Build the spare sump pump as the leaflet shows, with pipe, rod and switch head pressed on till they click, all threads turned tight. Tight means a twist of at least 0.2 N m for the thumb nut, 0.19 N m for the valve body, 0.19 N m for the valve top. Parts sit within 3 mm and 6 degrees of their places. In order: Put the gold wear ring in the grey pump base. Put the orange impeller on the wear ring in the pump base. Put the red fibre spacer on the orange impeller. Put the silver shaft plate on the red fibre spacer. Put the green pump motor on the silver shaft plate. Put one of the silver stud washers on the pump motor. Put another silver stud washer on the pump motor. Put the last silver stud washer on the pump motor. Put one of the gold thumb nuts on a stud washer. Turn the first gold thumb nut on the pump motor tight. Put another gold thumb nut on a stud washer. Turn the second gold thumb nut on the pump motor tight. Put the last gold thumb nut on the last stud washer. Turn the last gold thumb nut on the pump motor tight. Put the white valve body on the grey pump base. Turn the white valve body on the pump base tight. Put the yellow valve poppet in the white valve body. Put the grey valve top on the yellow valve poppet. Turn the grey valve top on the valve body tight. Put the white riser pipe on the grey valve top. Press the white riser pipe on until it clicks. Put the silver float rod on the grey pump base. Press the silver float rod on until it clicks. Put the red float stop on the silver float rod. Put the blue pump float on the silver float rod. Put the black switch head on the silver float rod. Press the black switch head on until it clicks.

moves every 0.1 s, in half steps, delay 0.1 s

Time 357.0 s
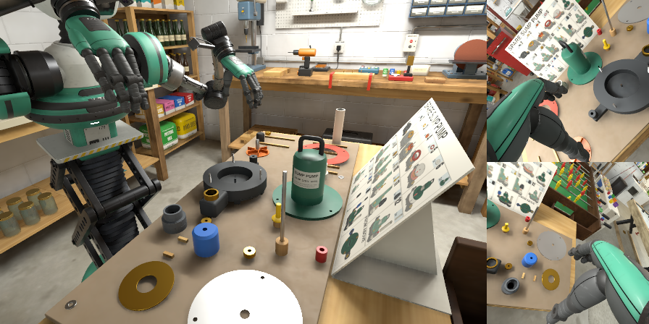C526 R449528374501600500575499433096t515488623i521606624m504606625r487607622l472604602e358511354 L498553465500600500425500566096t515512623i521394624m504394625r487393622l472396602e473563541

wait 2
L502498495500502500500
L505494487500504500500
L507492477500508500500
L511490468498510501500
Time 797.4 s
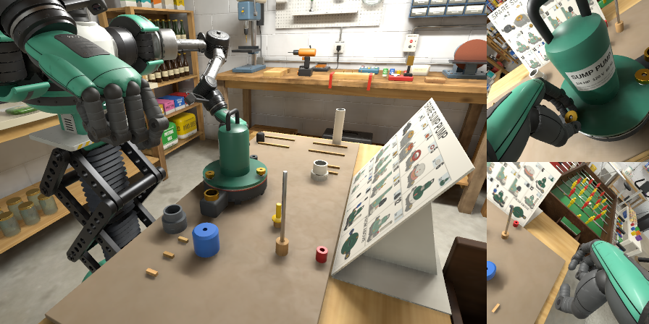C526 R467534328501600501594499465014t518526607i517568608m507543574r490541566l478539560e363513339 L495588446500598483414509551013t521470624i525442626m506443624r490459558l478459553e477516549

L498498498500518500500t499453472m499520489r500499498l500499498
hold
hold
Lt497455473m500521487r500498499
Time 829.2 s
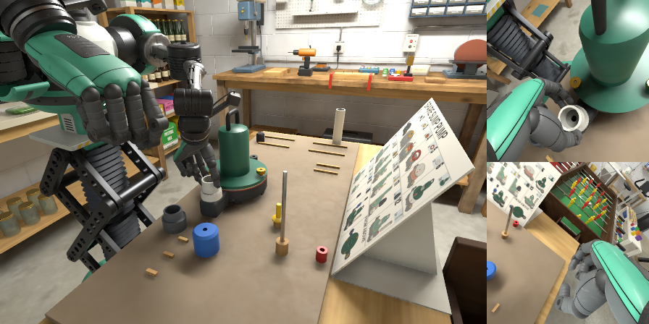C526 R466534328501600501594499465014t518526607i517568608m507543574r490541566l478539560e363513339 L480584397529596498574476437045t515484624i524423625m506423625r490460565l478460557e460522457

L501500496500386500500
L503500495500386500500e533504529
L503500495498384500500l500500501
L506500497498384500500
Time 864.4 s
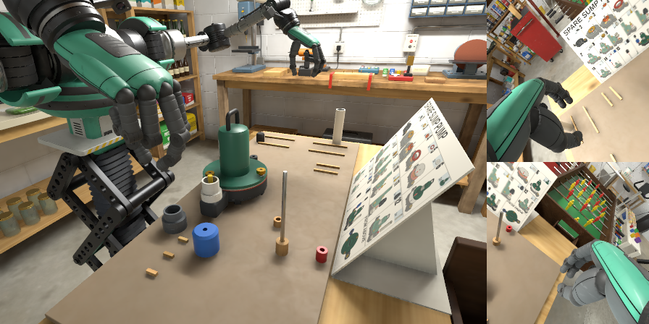C526 R476534324501600500593499465016t515532624i524563625m506562625r490540566l478539559e373517334 L552534482500600500414500551049t516485624i524421625m506421625r490460566l479461560e478511555

Re514528496 Le509528495
R500498500e516532496 L500496500e513532494
Re517532495 Le513532492
Re516530496 Le511528492
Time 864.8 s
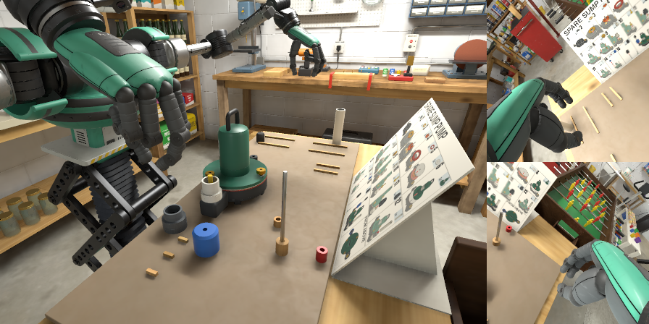C526 R476533324501600500594499465016t515532624i524563625m506562625r490540566l478539559e377524333 L552533482500600500414500551049t516485624i524421625m506421625r490460566l479461560e480517554

Re514526496 L500498500e511526494
Re516526496 Le511526494
R500500500e517528495 Le511526492
Re517526495 L500500500e511526492
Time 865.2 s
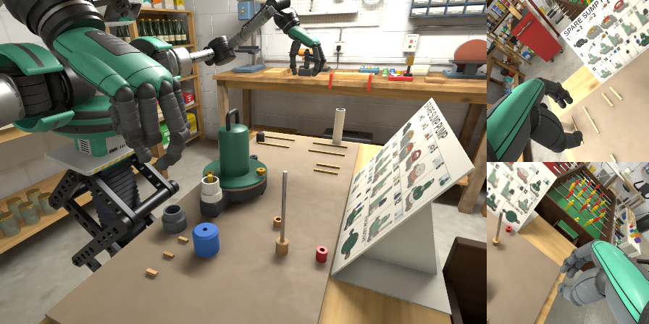C526 R476533324501600500594499465016t515532624i524563625m506562625r490540566l478539559e380529332 L552533482500600499414501551049t516485624i524421625m506421625r490460566l479461560e483523552

R500500500e517526495 Le513526490
R500500500e517526495 L500500500e513526490
Re516522496 L500500500e511520492
R500500502 Le505512495
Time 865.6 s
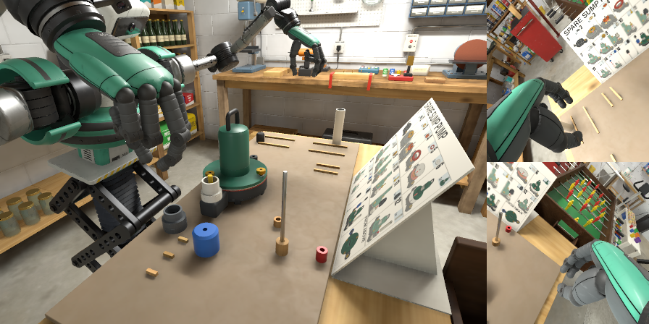C526 R476533324501600500593499464016t515532624i524563625m506562625r490540566l478539559e384535331 L552534482500600499414501551049t516485624i524421625m506421625r490460566l479461560e485528551

hold
hold
hold
hold
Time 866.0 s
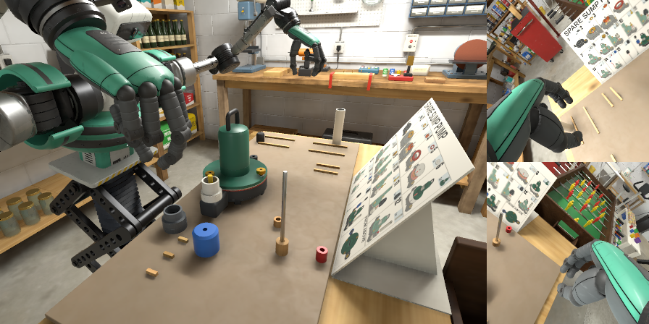C526 R476533325501600500593499465016t515532624i524563625m506562625r490540566l478539559e384535331 L552533482500600499414501551049t516485624i524421625m506421625r490460566l479461560e485529550

hold
L495492491t499506500i500494500m500494500
L485482480500502500500
L463482459500504500500
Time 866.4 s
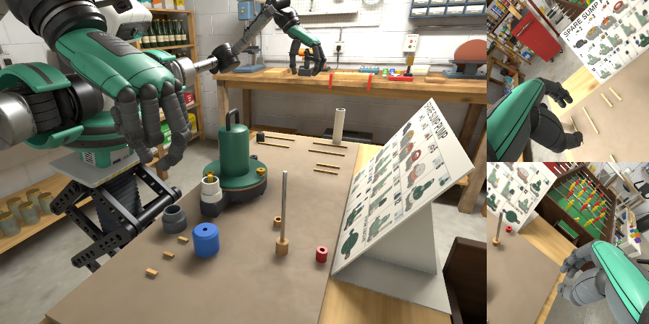C526 R476533324501600500593499465016t515532624i524563625m506562625r490540566l478539559e384535331 L551532479500600499414500551057t515489624i524417625m506417625r490460566l479461560e486528549

L444490438500504500500i500498500
L434500425500506500500t500501500m500499500
L428508424
L426512427500504502500e509490478
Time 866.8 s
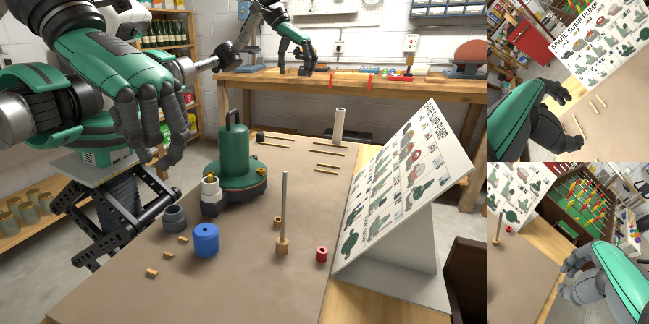C526 R476533324501600500593499465016t515532624i524563625m506562625r490540566l478539559e384535331 L537531464500600500416501554061t515491624i524415625m506415625r490460566l479461560e489527545

L424514427500506500500e512484474
L422516427500506500500
L422518429500504502500
L424520431500504502500
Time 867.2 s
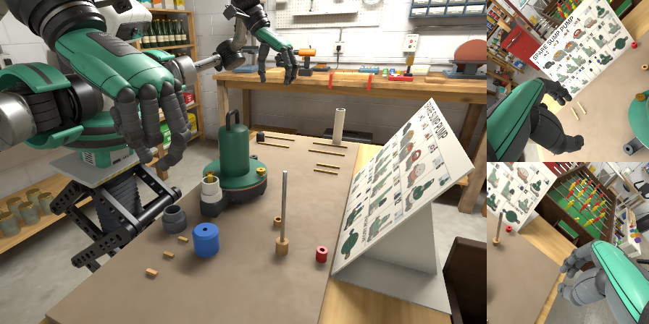C526 R476533324501600500593499465016t515532624i524563625m506562625r490540566l478539559e384535331 L521535448500600500418500557061t515492624i524415625m506415625r490460566l479461560e492524538

L424522431500504500500
L424524431500504500500e516482447
L423526431498504502500e515482441
L423528431498504502500e514484435
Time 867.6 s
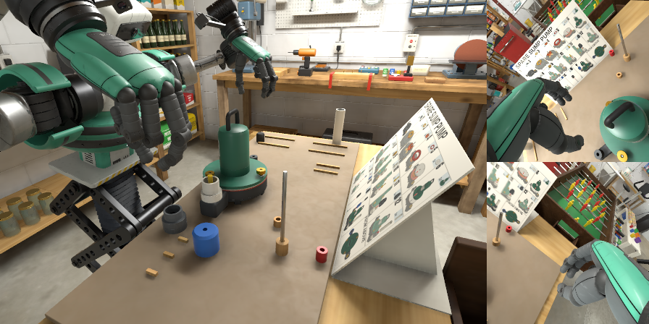C526 R476533324501600500593499465016t515532624i524563625m506562625r490540566l478539559e384535331 L505540432500600500419500559061t515492624i524415625m506415625r490460566l479461560e497521527

L425532433500504500500
L427534432500504500500
L427538432
L427540434498504500500
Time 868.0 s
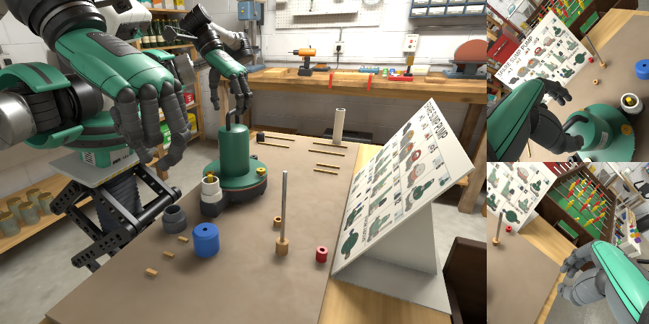C526 R476533324501600500593499465016t515532624i524563625m506562625r490540566l478539559e384535331 L489547417500600500421500561061t515492624i524415625m506415625r490460566l479461560e499519510

L429542434e498492419
L431548436500502500500e491492418
L435552435500502500500
L439558435
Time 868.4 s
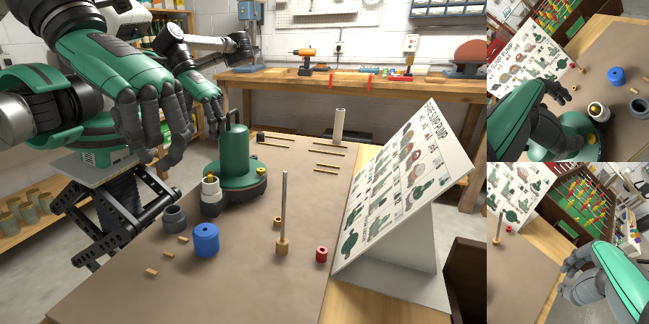C526 R476533324501600500593499465016t515532624i524563625m506562625r490540566l478539559e384535331 L474558402500600500422500563061t515492624i524415625m506415625r490460566l479461560e498518491

L444564438498504500500
L448570441
L455574444e477524431
L464580451e479530441
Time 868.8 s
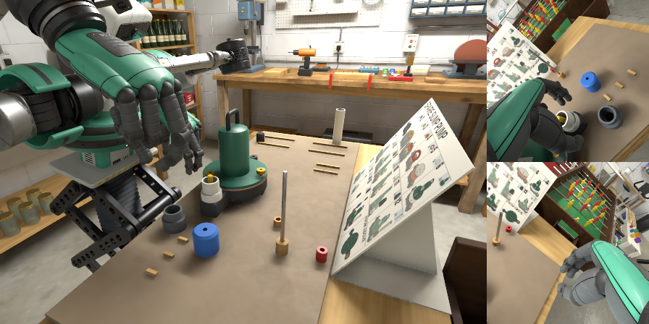C526 R476533324501600500593499465016t515532624i524563625m506562625r490540566l478539559e384535331 L463573389500600500423500564061t515492624i524415625m506415625r490460566l479461560e494523474

L474578462500502500500e483532454
L486562476e490524473
L495542491
L500520498
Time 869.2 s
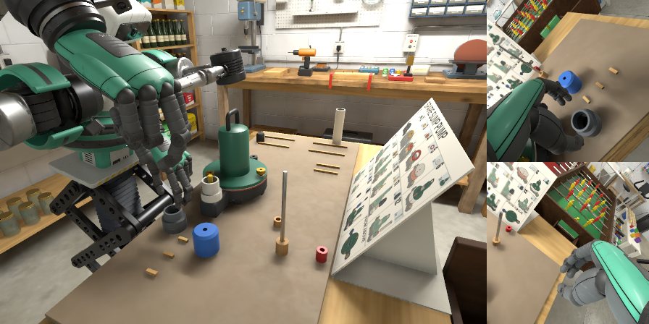C526 R476533324501600500593499465016t515532624i524563625m506562625r490540566l478539559e384535331 L459587382500600500424500565061t515492624i524415625m506415625r490460566l479461560e491528467

hold
hold
hold
L500506502
L503514504
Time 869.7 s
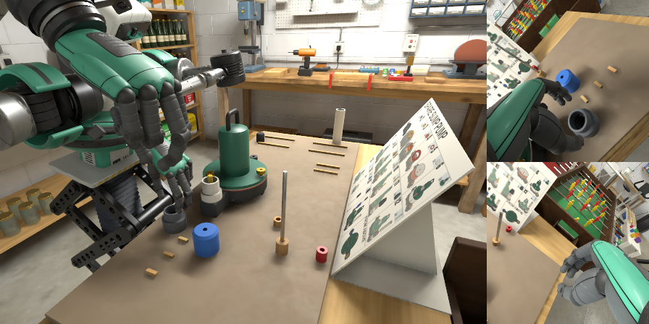C526 R476533324501600500593499465016t515532624i524563625m506562625r490540566l478539559e384535331 L459588382500600500424500565061t515492624i524415625m506415625r490460566l479461560e491529467

L503522504
L500526502
L500524502
L500518502
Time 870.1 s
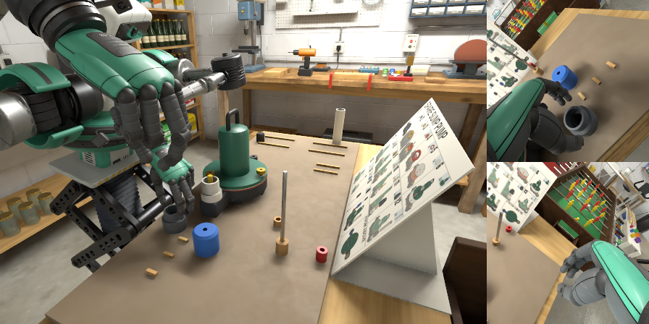C526 R476533324501600500593499465016t515532624i524563625m506562625r490540566l478539559e384535331 L460593383500600500424500565061t515492624i524415625m506415625r490460566l479461560e492531467

L500508500
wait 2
Lt500496500i500503500m500503500
Lt500494500i500505500m500505500
Li500505500m500505500
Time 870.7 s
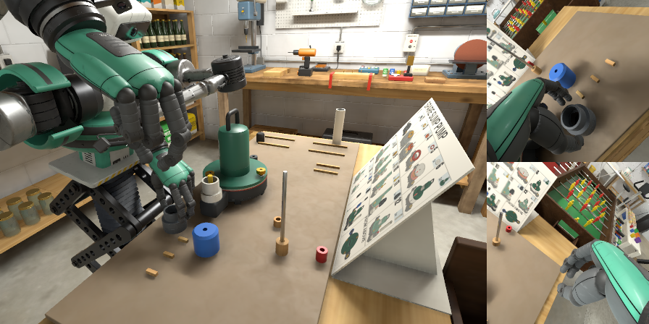C526 R476533324501600500593499465016t515532624i524563625m506562625r490540566l478539559e384535331 L460594383500600500424500565058t515490624i524416625m506416625r490460566l479461560e492532467

Lt500495500i500505500m500505500
Lt500496500i500505500m500505500
Lt500496500i500505500m500505500
Lt500496500i500505500m500505500
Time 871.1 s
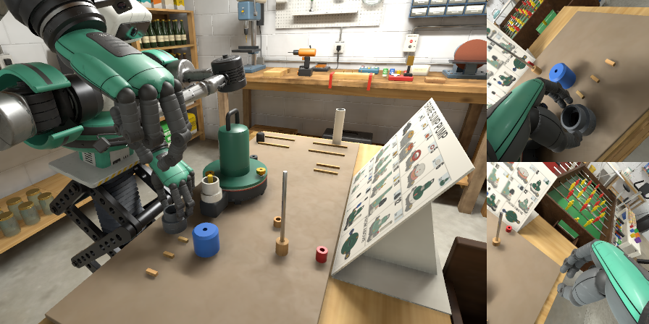C526 R476533324501600500593499465016t515532624i524563625m506562625r490540566l478539559e384535331 L460594383500600500424500565046t515484624i524423625m506423625r490460566l479461560e492532467

Lt500496500i500505500m500505500
Lt500496500i500505500m500505500
Lt500500501i500505500m500505500
Lt500501500i500499500m500505500
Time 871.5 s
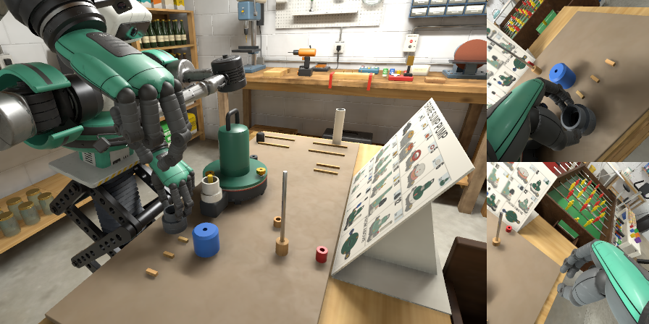C526 R476533324501600500593499465016t515532624i524563625m506562625r490540566l478539559e384535331 L460594383500600500424500565038t515481624i524428626m506428626r490460566l479461560e492532467

Lt501493499i500503499m500502499
Lt502480495i499507498m500506497r500499498l500500498
Lt502472493i499512497m499510496r500500497l501500497
Lt501480495i499510498m500508497
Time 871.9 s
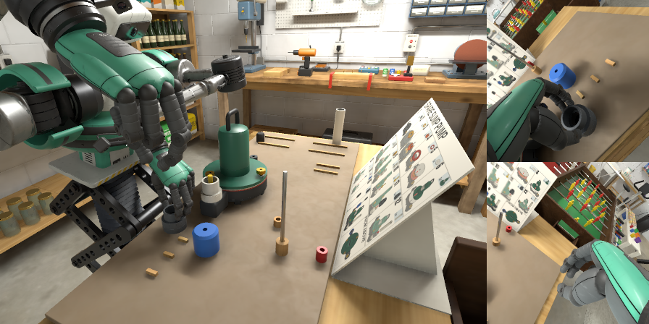C526 R476533324501600500593499465016t515532624i524563625m506562625r490540566l478539559e384535331 L460594383500600500424500565035t515479624i524428625m506430625r490459565l478461559e492532467

Lt501480496i499511498m500510497r500500497l501499497
Lt502480495i498512498r500500497
Lt502479495l500500498
Lt502478495r500500497l500500498
